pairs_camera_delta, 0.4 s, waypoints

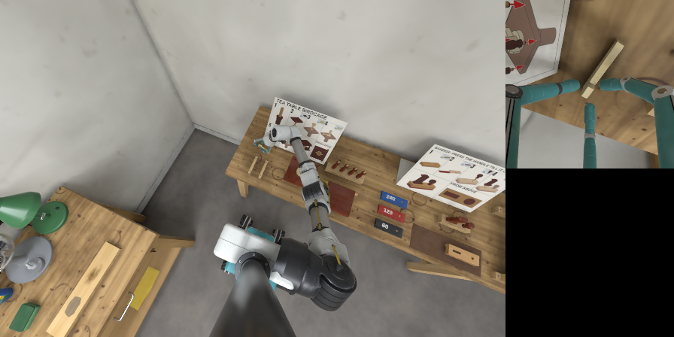R 49 -146 1294, -32 13 94, -57 77 -30, 30, tips 0 -22 199, 18 10 199, -19 11 199. Base. Camera 1982, 0 -36 -93

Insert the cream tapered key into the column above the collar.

position x=+0 y=+3 z=+8 thumb thumb_x=+0 thumb_y=+0 thumb_z=+0 index index_x=+0 index_y=+0 index_z=+0 middle middle_x=+0 middle_y=+0 middle_z=+0 | base forward=+0 left=+0 turn_left=+0.0
